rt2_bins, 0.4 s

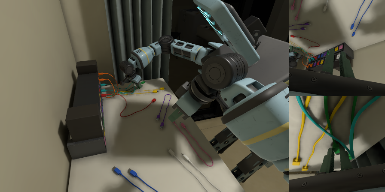R 454 -529 801, -42 -28 -86, 54 -84 1, 15. L 488 159 1092, 30 -41 -86, 80 60 -1, 14. Base. Camera 668 521 1433, -19 -81 -56, -97 25 -2

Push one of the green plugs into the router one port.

0 133 135 162 128 128 147 239 128 128 128 128 128 128 222 128 128 128
